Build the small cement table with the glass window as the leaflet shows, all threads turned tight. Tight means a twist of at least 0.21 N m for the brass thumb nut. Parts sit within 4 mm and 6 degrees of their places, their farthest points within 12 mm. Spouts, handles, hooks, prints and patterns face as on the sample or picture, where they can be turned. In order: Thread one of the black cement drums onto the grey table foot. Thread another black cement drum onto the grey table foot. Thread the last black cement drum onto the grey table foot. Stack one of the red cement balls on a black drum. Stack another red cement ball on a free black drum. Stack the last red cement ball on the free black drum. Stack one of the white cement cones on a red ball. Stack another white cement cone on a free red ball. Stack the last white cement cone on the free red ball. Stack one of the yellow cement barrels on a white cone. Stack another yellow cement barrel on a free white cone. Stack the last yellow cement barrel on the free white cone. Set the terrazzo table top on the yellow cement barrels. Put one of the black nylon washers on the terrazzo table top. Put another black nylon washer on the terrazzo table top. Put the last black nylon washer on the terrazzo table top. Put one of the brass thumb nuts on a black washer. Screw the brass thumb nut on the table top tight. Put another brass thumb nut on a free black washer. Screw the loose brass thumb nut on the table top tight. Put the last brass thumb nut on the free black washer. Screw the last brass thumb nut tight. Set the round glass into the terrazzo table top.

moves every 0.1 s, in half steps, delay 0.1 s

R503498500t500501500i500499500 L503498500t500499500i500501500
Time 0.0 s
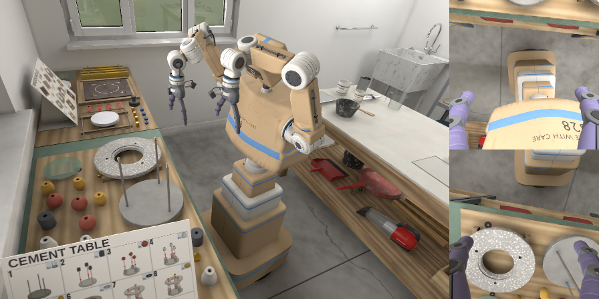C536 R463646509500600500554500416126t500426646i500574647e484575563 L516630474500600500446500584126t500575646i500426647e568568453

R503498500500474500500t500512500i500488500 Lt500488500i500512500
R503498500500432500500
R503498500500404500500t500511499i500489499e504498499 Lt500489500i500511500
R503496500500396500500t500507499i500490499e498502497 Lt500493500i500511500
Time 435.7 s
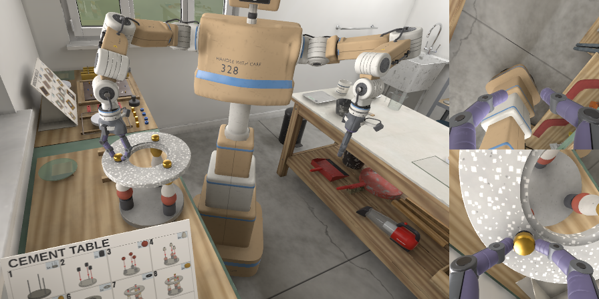C536 R426643426500600500585500448024t500479646i500520646e422558478 L620634445500600500449499414042t500529646i500471646e657547482

R502494503500608500500e510502493
R501496504500608500500e508496497
R501496504500608500500
R501494504500608500500e506502495
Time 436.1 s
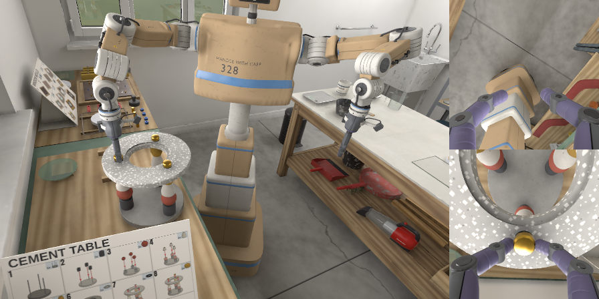C536 R426643426500600500524500403024t500480646i500520646e422558478 L620634445500600500449499414042t500529646i500471646e657547482

R501496504500612500500t500511496i500484494e508500494
R501496504498608501500
R501496504498602501500e505510494
R501496504500564500500
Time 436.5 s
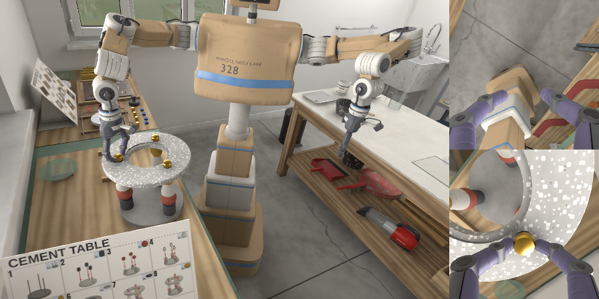C536 R426643426499600500447500415024t500480646i500520646e422559478 L620634445500600500449499414042t500529646i500471646e657547481

R501496504500526500500
hold
R501494504
hold
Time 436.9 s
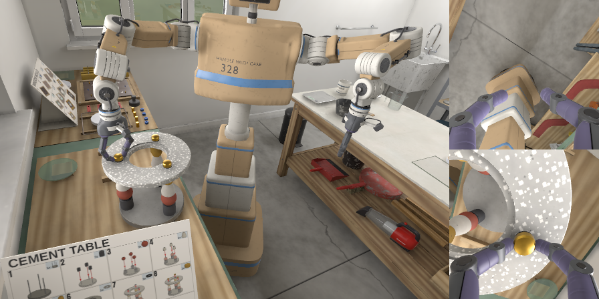C536 R426643426499600500432500427025t500479646i500521646e422559478 L620634445500600500449499414042t500529646i500471646e657547481

hold
Rt500505498i500492497
Rt500501500i500499500
Rt500498500i500502500
Rt500496500i500504500
Rt500494500i500505500
Ri500505500
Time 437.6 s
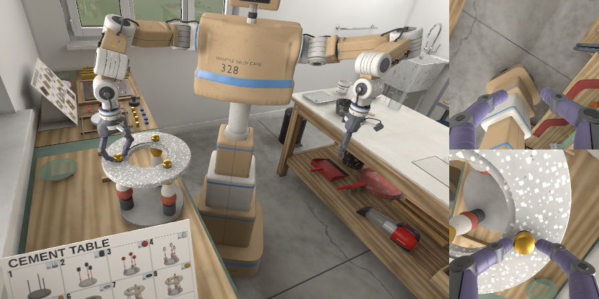C536 R426642426499600500432500427033t500475646i500525647e422559478 L621634445500600500449499414042t500529646i500471646e657547481

Ri500503500
hold
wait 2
R500498503500476500500
R500498503500434500500
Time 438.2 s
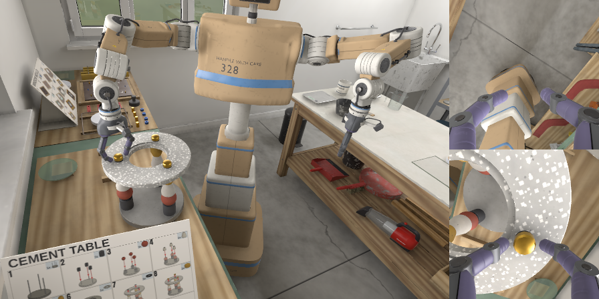C536 R426642426499600500436500423038t500472646i500527647e422559478 L621634445500600500449499414042t500529646i500471646e657547481

R501498504499402498500
R501498504500394500500e509484498
R500498503500392500500
R500498503500390500500
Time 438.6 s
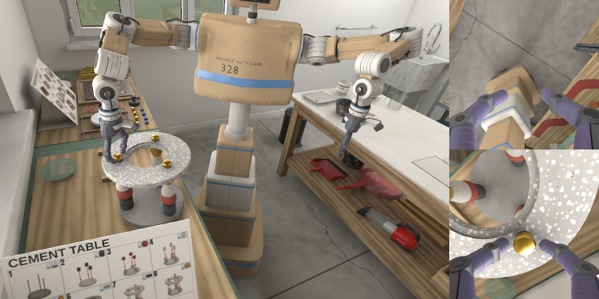C536 R426642426499600500496500400038t500472646i500527647e423555478 L620634445500600500449499414042t500529646i500471646e657547481

R501498504500392500500
R501496504500392500500e508500494
R500496503500392500500
R500498503500392500500e508502494
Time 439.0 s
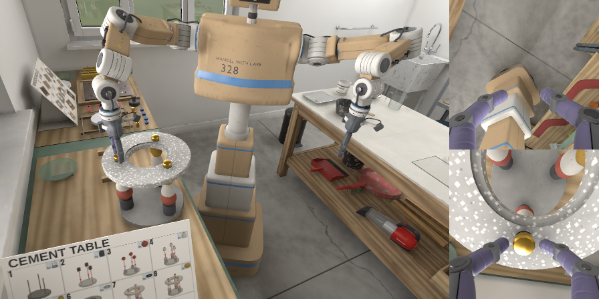C536 R426642426500600500575500434038t500472646i500527647e423554478 L621634445500600500449499414042t500529646i500471646e657547481

R501498504500392500500e505508494
R501498504500392500500
R500498503500390500500e508502494
R500496503500390500500
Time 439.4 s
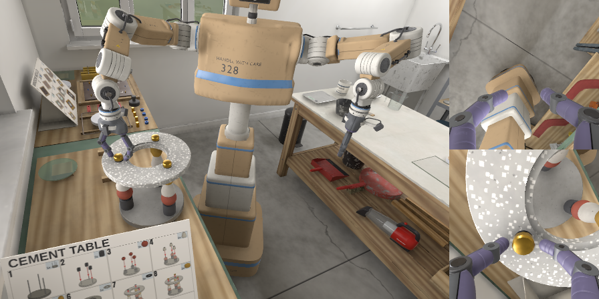C536 R426642426500600500600500498038t500472646i500527647e423554478 L620634445500600500449499414042t500529646i500471646e657547481

R501498504500394500500e505504496
R501498504500392500500
R499498506500390500500e505508494
R500496503500390500500
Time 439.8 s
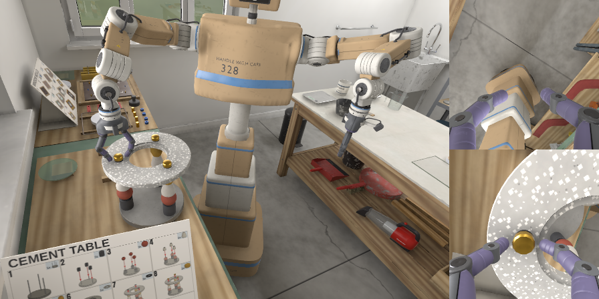C536 R426642426500600500572500570038t500472646i500527647e423554478 L621634445500600500449499414042t500529646i500471646e657547482

R500498503500392500500e506504495
R501498504498392501500e504506495
R499498506498392501500
R501498504500392500500e506502495
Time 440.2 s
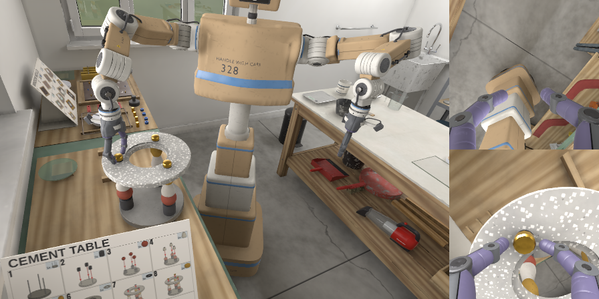C536 R426642426500600500500500600038t500472646i500527647e423554479 L621634445500600500449499414042t500529646i500471646e657547481

R500496503500392500500e507508492
R500498503500390500500
R500498503500390500500e508502494
R501498504500388500500e505504496
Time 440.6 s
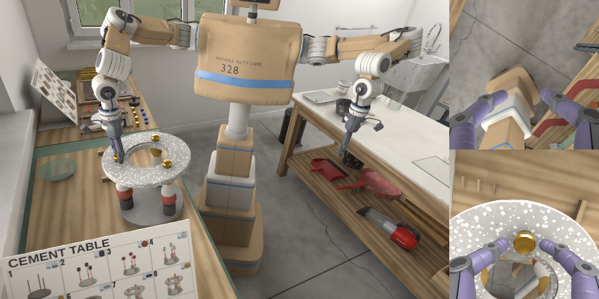C536 R426642426500600500429500570038t500472646i500527647e424554478 L620634445500600500449499414042t500529646i500471646e657547481

R501498504500392500500
R500496503500392500500
R500496503500416500500
R500496503500454500500
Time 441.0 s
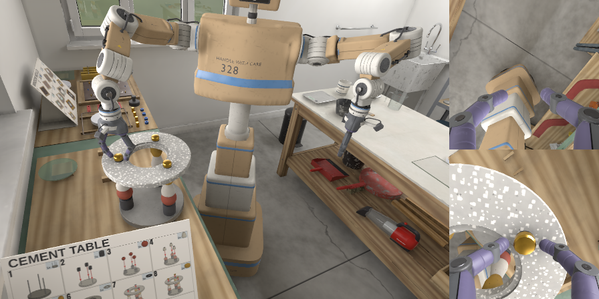C536 R426642426500600500400500500038t500472646i500527647e424552478 L620634445500600500449499414042t500529646i500471646e657547481

hold
hold
hold
R501498504
Rt500505500i500495500
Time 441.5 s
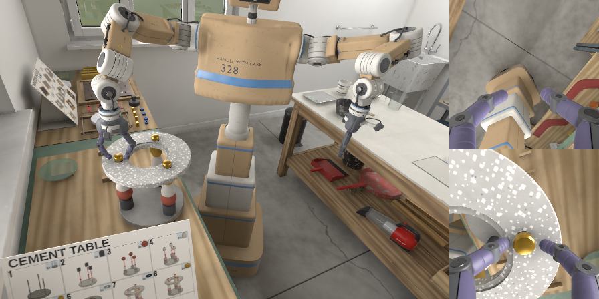C536 R426642426500600500401500489038t500472646i500527647e425551478 L621634445500600500449499414042t500529646i500471646e657547481

hold
R500500503t500505500i500495500
Rt500504500i500495500
Rt500503499i500495499
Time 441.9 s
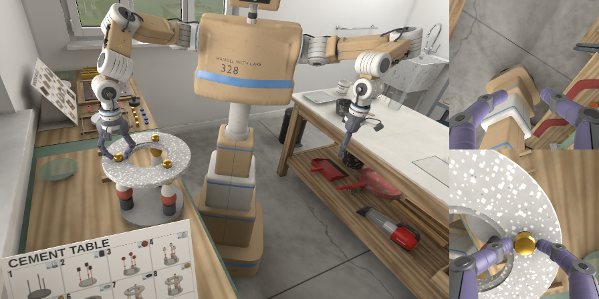C536 R426643426500600500401500489028t500478646i500522647e425552478 L621634445500600500449499414042t500529646i500471646e657547481

Rt500510497i500485495
Rt500516493i500475489
hold
R501496504500508500500t500516494i500476491
R501496504500544500500t500515495i500477491
R501496504500584500500
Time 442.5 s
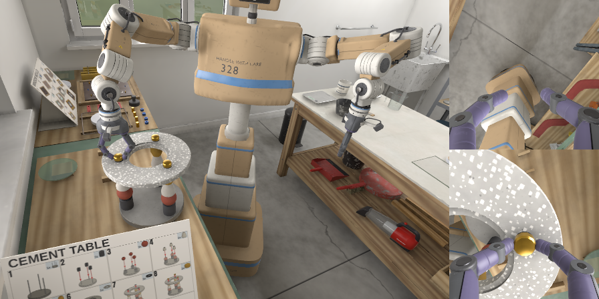C536 R426643426500600500401500510024t500480645i500521646e424552478 L620634445500600500449499414042t500529646i500471646e657547481

R501496504498606501500
R501496504498608501500t500514495i500478492
R501496504499608498500t500513495i500479492
R501496504499610498500i500480493
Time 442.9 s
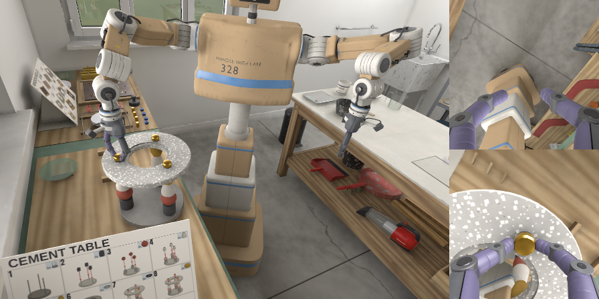C536 R426643426500600500430500572024t500480646i500521646e422556478 L620634445500600500449499414042t500529646i500471646e657547482

R501496504500608500500t500512496i500481493
R501496504500606500500e508510491
R501496504500608500500i500482494e510502493
R501496504500610500500t500511496i500483494e508496497
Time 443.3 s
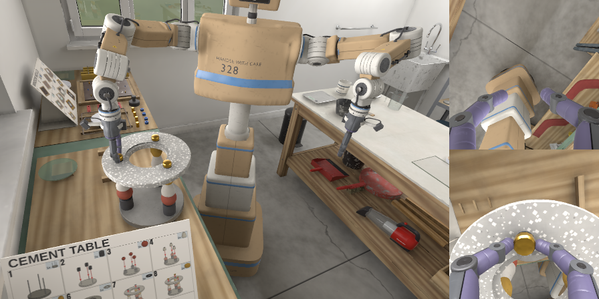C536 R426643426500600500503500600024t500480646i500520646e422558478 L620634445500600500449499414042t500529646i500471646e657547482

R501496504500608500500i500484494
R501496504500606500500e508500494
R501496504500608500500t500511496i500485495
R502496503500610500500e508502494
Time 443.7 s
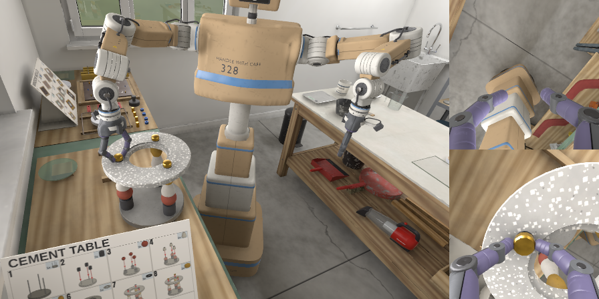C536 R426643426500600500572500569024t500479646i500520646e422558478 L620634445500600500449499414042t500529646i500471646e657547481

R501496504500610500500e508496497
R501496504500608500500
R501496504500608500500e508502494
R501496504500612500500
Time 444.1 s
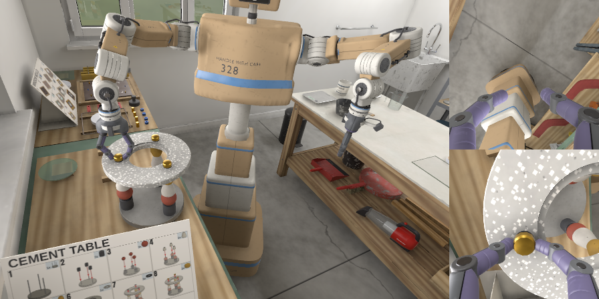C536 R425643426500600500600500496024t500480646i500521646e422558478 L620634445500600500449499414042t500529646i500471646e657547482

R502496503500610500500e506502495
R501496504500608500500e508496497
R502496503498608501500
R502496503500610500500e506504495
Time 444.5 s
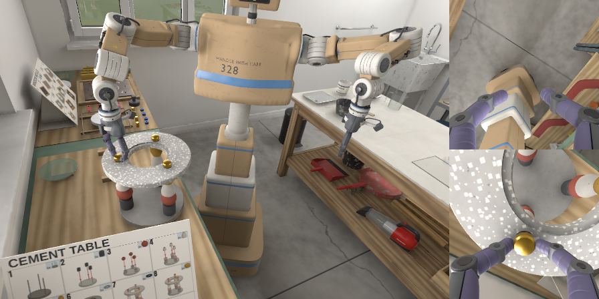C536 R426643426499600500560500420024t500479646i500520646e422558478 L620634445500600500449499414042t500529646i500471646e657547482

R501496504499610498500e505498496
R501496504500610500500t500510496i500486495
R501496504500608500500e508502494
R500496503500610500500t500510497
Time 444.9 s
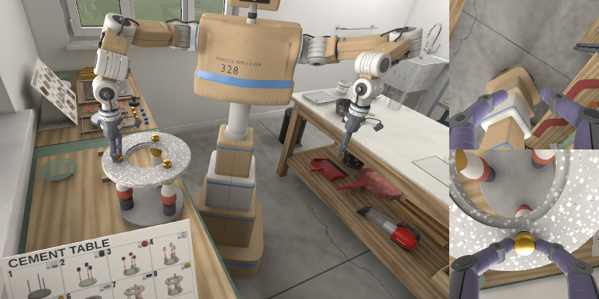C536 R426643426500600500495500400024t500480646i500521646e422558478 L620634445500600500449499414042t500529646i500471646e657547481

R501494504498610501500i500485495e506500495
R501496504498602501500
R501496504500564500500
hold
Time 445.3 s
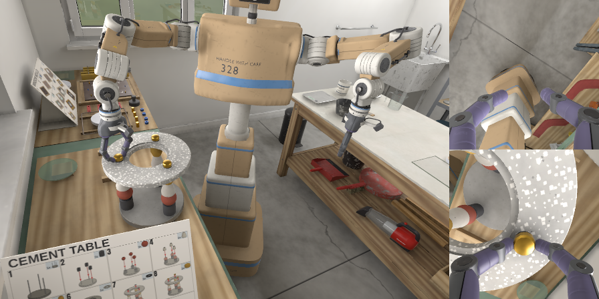C536 R426643426500600500433500426024t500480646i500521646e422559478 L620634445500600500449499414042t500529646i500471646e657547482

R501496504500504500500i500486495
hold
Rt500509497i500487496
Rt500506498i500491497
Rt500502499i500497499
Rt500499500i500501500
Rt500497500i500503500
R500496503t500495500i500505500
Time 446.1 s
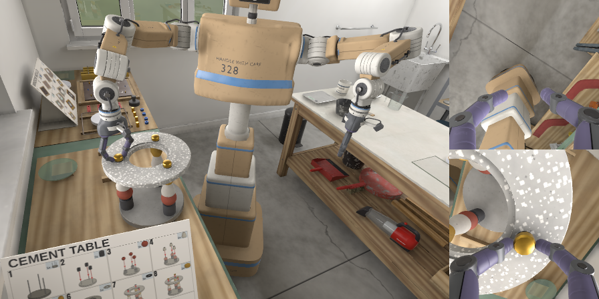C536 R426643426500600500433500426029t500478646i500523647e422559478 L621634445500600500449499414042t500529646i500471646e657547482

Rt500493500i500506500
Rt500496500i500504500
Rt500498500
R501498504
hold
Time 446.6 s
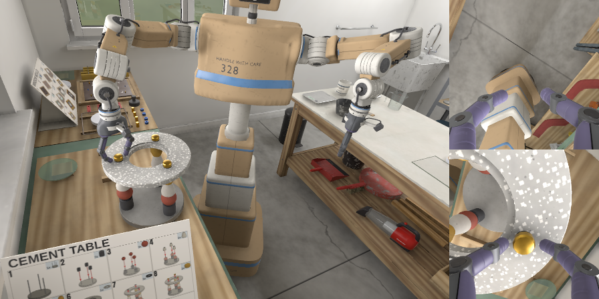C536 R426643426500600500433500426039t500472646i500528647e422559478 L621634445500600500449499414042t500529646i500471646e657547481

R501496504500494500500
R501496504500456500500
R501496504500416500500
R500498503500396500500e510482497
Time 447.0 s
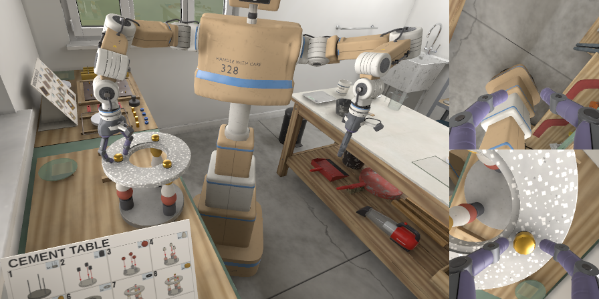C536 R426642426499600500458500409039t500472646i500528647e422558478 L621634445500600500449499414042t500529646i500471646e657547481

R500498503500392500500
R501496504500390500500
R501498504500390500500
R500498503500392500500e506502495
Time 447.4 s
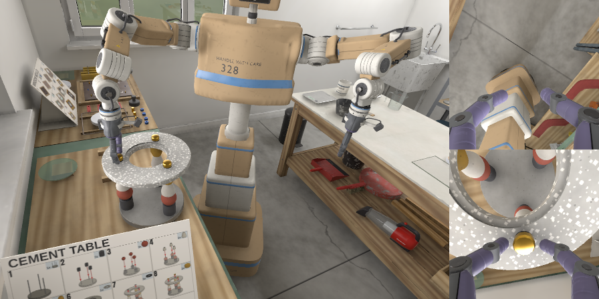C536 R426642426499600500536500407039t500472646i500528647e423554478 L621634445500600500449499414042t500529646i500471646e657547481

R500498503500392500500
R498498504500394500500e506502495
R500496503500392500500e506502495
R501498504500392500500
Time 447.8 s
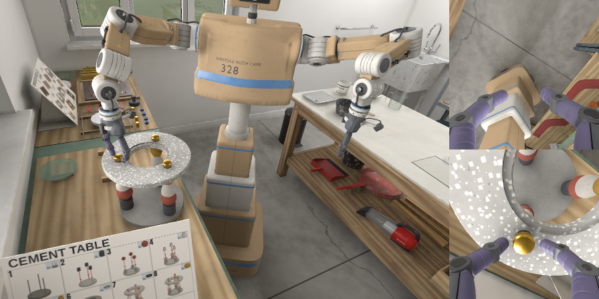C536 R426642426500600500595500469039t500472646i500528647e423554478 L621634445500600500449499414042t500529646i500471646e657547481

R501498504500392500500e508506491
R501498504500390500500
R499498506500392500500e507506492
R501496504501392502500
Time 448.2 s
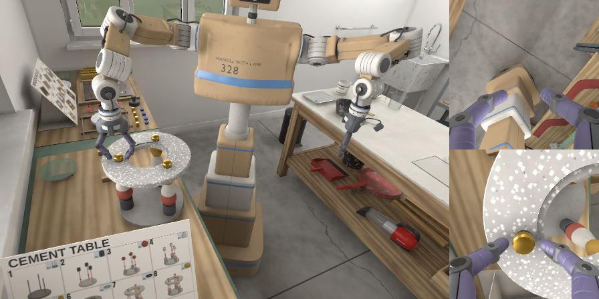C536 R426642426500600500593500537039t500472646i500528647e423554478 L621634445500600500449499414042t500529646i500471646e657547481

R500498503500392500500e507510492
R500496503500390500500
R499498506500392500500e505502496
R501496504500390500500e506502495
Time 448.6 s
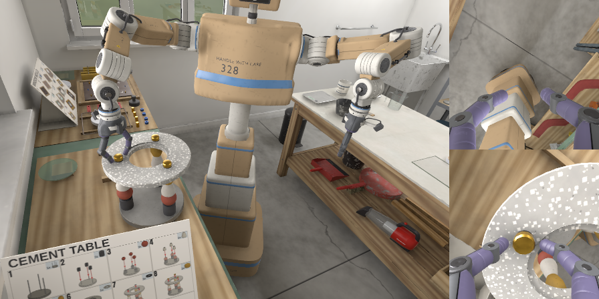C536 R426642426500600500530500596039t500472646i500528647e424554478 L621634445500600500449499414042t500529646i500471646e657547481

R501498504500390500500
R500498503500392500500e506504495
R500498503500390500500e505510494
R498498504500392500500
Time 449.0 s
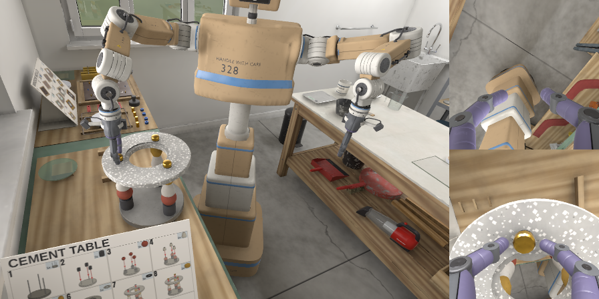C536 R426642426500600500461500592039t500472646i500528647e424554478 L621634445500600500449499414042t500529646i500471646e657547482

R500498503500392500500e505502496
R501496504500392500500e503504498
R501498504500390500500
R500498503500390500500
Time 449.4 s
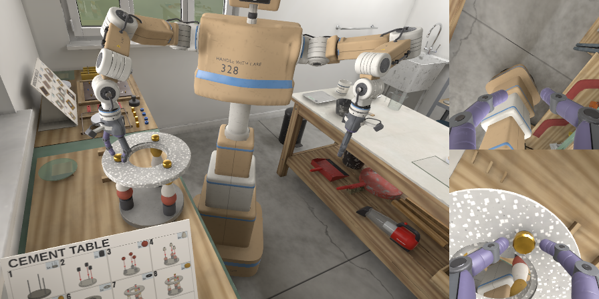C536 R426642426500600500404500528039t500472646i500528647e424554478 L620634445500600500449499414042t500529646i500471646e657547481

R500498503500400500500
R500496503500434500500
hold
hold
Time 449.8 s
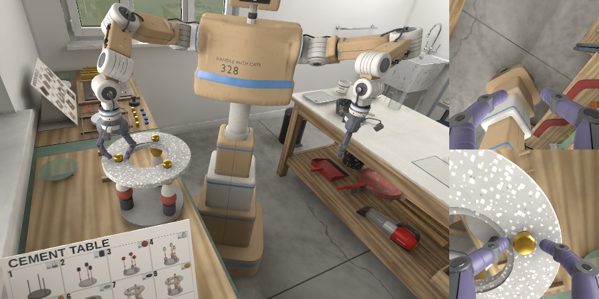C536 R426642426499600500401499489039t500472646i500528647e425551478 L621634445500600500449499414042t500529646i500471646e657547481

hold
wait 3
R500500503
hold
hold
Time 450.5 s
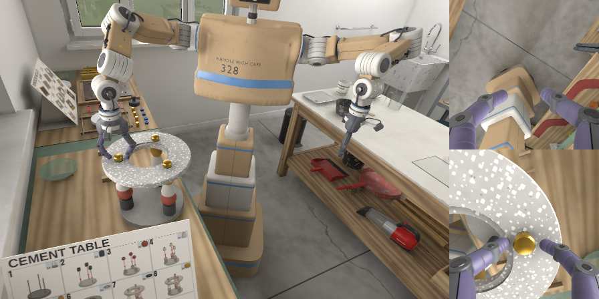C536 R426643426499600500401499490039t500472646i500528647e425552478 L621634445500600500449499414042t500529646i500471646e657547481

hold
Rt500505500i500495500
R501500504
Rt500505500i500495500
R498500504500506500500t500505500i500495500
R498498504500544500500t500503499i500495499
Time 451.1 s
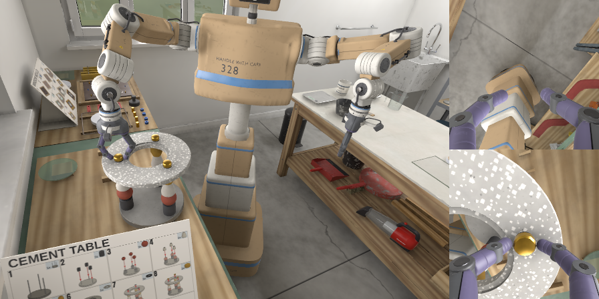C536 R426643426499600500400499490029t500477646i500523647e425552478 L621634445500600500449499414042t500529646i500471646e657547481

R500498503499584498500t500510497i500486495
R500498503499604498500t500515494i500478491
R500498503500608500500i500478491
R501496504501608502500t500514495i500479492
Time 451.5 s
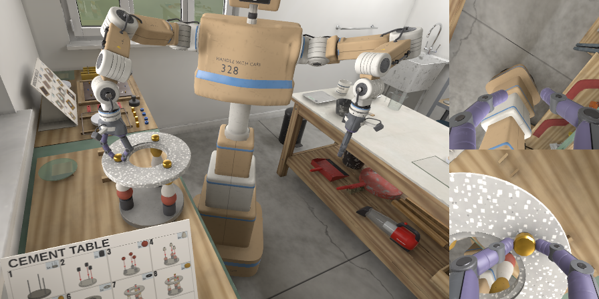C536 R426643426500600500417500556024t500480645i500520646e423555478 L620634445500600500449499414042t500529646i500471646e657547482

R501496504498608501500
R501496504498610501500i500480493
R501496504500610500500t500513496i500481493e505510494
R501496504500610500500e510500493
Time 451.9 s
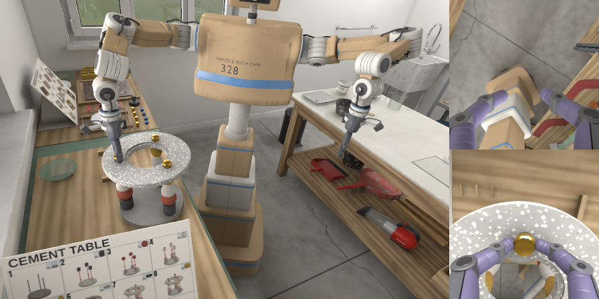C536 R426643426500600500473500596024t500480646i500520646e422558478 L620634445500600500449499414042t500529646i500471646e657547481

R501496504500608500500t500512496i500482494
R501496504500610500500i500483494e510504493
R501496504500608500500t500511496i500484494e508496497
R501496504500608500500t500510496i500485495
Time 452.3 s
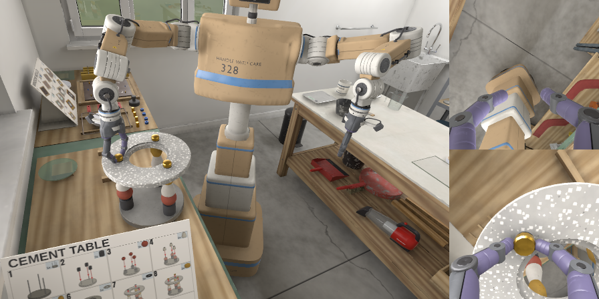C536 R425643426500600500549500587024t500480646i500520646e422558478 L620634445500600500449499414042t500529646i500471646e657547481

R501496504500608500500i500486495e506502495
R501496504500608500500t500509497
R502496503498610501500e506502495
R501496504498610501500t500510497e508500494
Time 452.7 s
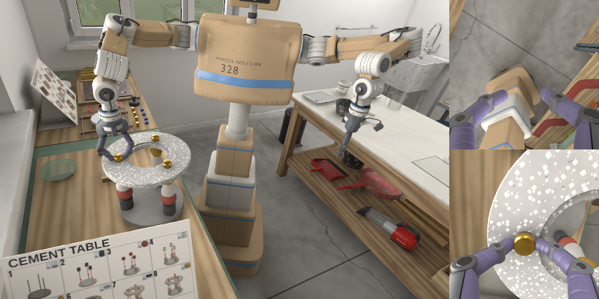C536 R425643426500600500596500526024t500480646i500520646e422559478 L620634445500600500449499414042t500529646i500471646e657547481

R500496503500608500500e510502493
R500496503499610498500e508500494
R500496503499610498500e506494498
R500496503500608500500
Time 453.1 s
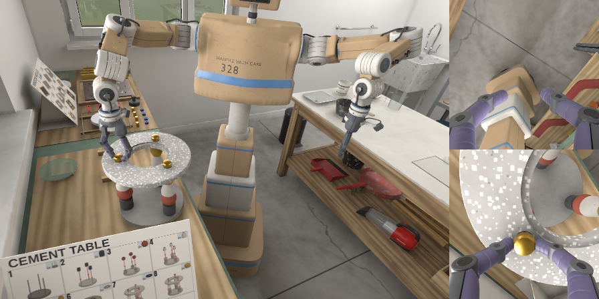C536 R426643426500600500587500450024t500480646i500520646e422558478 L621634445500600500449499414042t500529646i500471646e657547481

R500496503500610500500t500509497i500487496e508504494
R500496503498610501500e505500496
R500496503498610501500
R500496503500608500500t500509497i500488496e506504495
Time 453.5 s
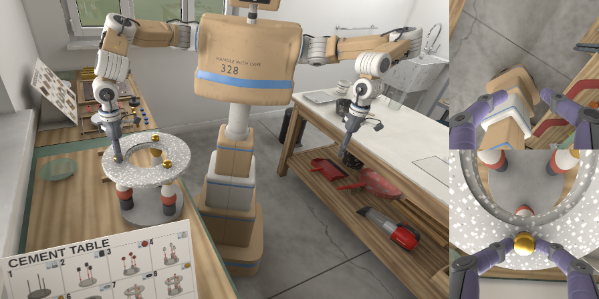C536 R426643426499600500525500403024t500479646i500520646e422558478 L621634445500600500449499414042t500529646i500471646e657547481

R500496503499608498500e506502495
R500496503500608500500t500508497i500489496e506496498
R500496503500602500500
R501496504498564501500
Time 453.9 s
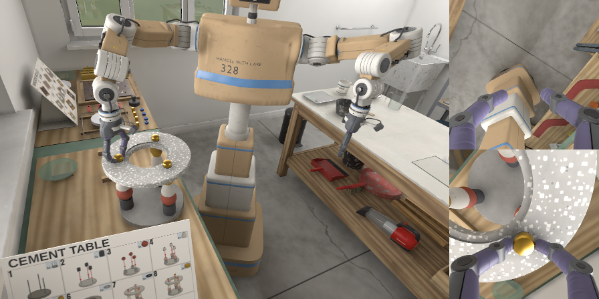C536 R426643426500600501442500418025t500479646i500520646e423558478 L621634445500600500449499414042t500529646i500471646e657547481

Rt500509497
R501496504500504500500
hold
hold
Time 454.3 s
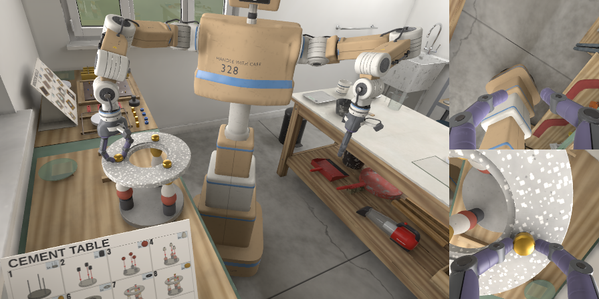C536 R426643426500600500433500425025t500479646i500520646e422559478 L620634445500600500449499414042t500529646i500471646e657547481

Ri500488496
Rt500510497
hold
R501494504
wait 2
Rt500506498i500491497
Rt500502499i500497499
Rt500499500i500501500
Rt500497500i500503500
Rt500495500i500505500
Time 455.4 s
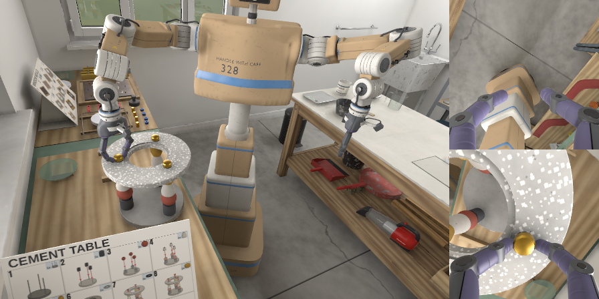C536 R426643426500600500433500425028t500477646i500522647e422559478 L620634445500600500449499414042t500529646i500471646e657547482

Rt500493500i500507500
Rt500496500i500504500
hold
hold
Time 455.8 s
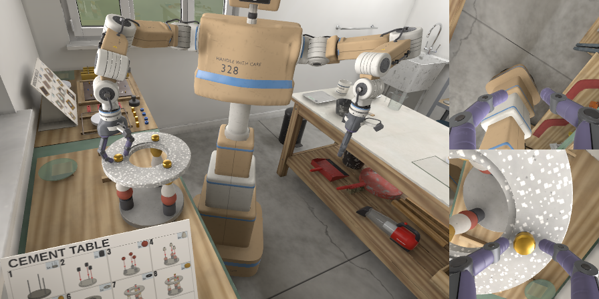C536 R426643426500600500433500425039t500472646i500528647e422559478 L621634445500600500449499414042t500529646i500471646e657547481

hold
R501494504500492500500
R501494504500454500500
R500496503500414500500
R500498503500394500500
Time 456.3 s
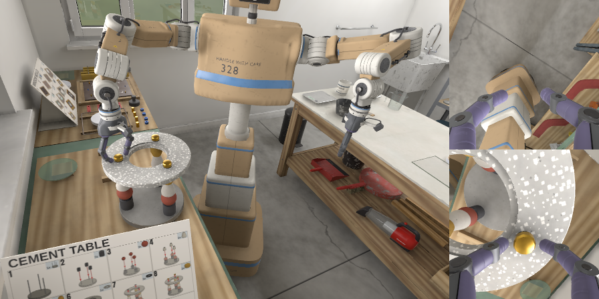C536 R426642426499600500451500413039t500472646i500528647e423557478 L621634445500600500449499414042t500529646i500471646e657547481

R500498503500388500500e510482497
R501498504500388500500
R501496504500388500500
R501496504500390500500e506502495
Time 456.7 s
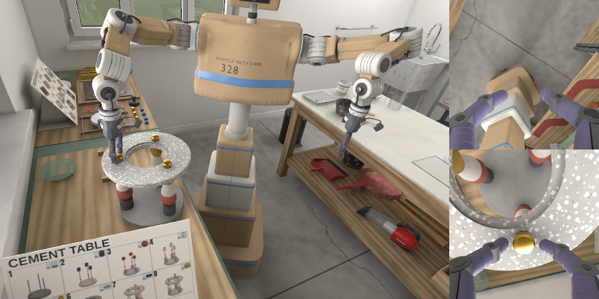C536 R426642426499600500529500404039t500472646i500528647e424554478 L621634445500600500449499414042t500529646i500471646e657547481

R500496503500388500500
R498498504502388499500e506506495
R500498503500388500500
R501498504500388500500e505508494
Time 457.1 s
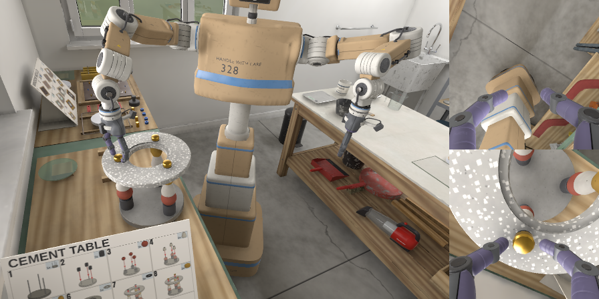C536 R426642426500600500589500455039t500472646i500528647e424554478 L621634445500600500449499414042t500529646i500471646e657547482

R501496504500388500500
R499498506500388500500e505506494
R500498503500388500500
R500498503500390500500e508502494
